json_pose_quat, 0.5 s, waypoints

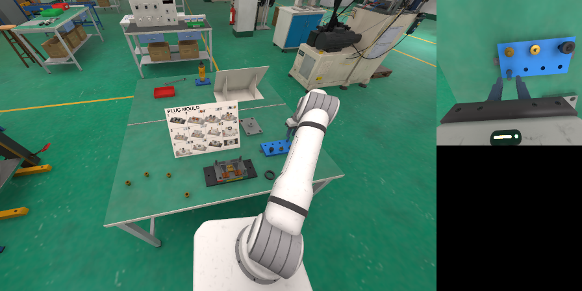R 654 -365 892, 1 0 -100, -13 99 0, 28. Base. Camera 0 144 1601, 64 -5 -76, -8 -100 0
{"arm": {"position": [0.654, -0.365, 0.892], "rotation": [0.003, -0.064, 0.998, -0.001], "gripper": 0.028}, "base": [0.000, 0.000, 0.000]}

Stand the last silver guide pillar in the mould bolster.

{"arm": {"position": [0.656, -0.364, 0.859], "rotation": [0.001, -0.064, 0.998, 0.000]}}
